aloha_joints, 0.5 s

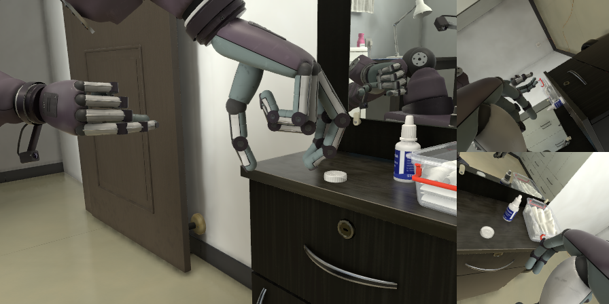R joints 44 1 25 129 -86 39 105, 495 -479 683, 4 -3 -100, 50 -87 5, 50, tips 15 9 140, 24 74 140, 6 75 140, -9 32 70, -22 31 62. L joints 36 106 78 125 -146 31 -51, 552 -221 701, 81 -57 -13, 58 82 0, 30, tips 15 -9 140, 15 -75 141, 7 -35 80, -9 -32 70, -22 -32 62. Torso joints 181. Camera 92 -680 789, 81 54 -21, 55 -84 -4
[0.633, 1.849, 1.369, 2.189, -2.549, 0.550, -0.898, 0.27, 0.015, -0.009, 0.140, 0.015, -0.075, 0.141, 0.007, -0.035, 0.080, -0.009, -0.032, 0.070, -0.022, -0.032, 0.062, 0.760, 0.017, 0.429, 2.251, -1.501, 0.681, 1.832, 0.44, 0.015, 0.009, 0.140, 0.024, 0.074, 0.140, 0.006, 0.075, 0.140, -0.009, 0.032, 0.070, -0.022, 0.031, 0.062, 0.181]

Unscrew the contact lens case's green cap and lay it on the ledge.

[0.633, 1.850, 1.369, 2.189, -2.550, 0.551, -0.897, 0.27, 0.015, -0.010, 0.140, 0.015, -0.075, 0.141, 0.007, -0.035, 0.080, -0.009, -0.032, 0.070, -0.022, -0.032, 0.062, 0.984, 0.236, 0.337, 2.322, -2.336, 0.496, 2.315, 0.44, 0.015, 0.009, 0.140, 0.024, 0.075, 0.140, 0.006, 0.075, 0.140, -0.009, 0.032, 0.070, -0.022, 0.031, 0.062, 0.181]
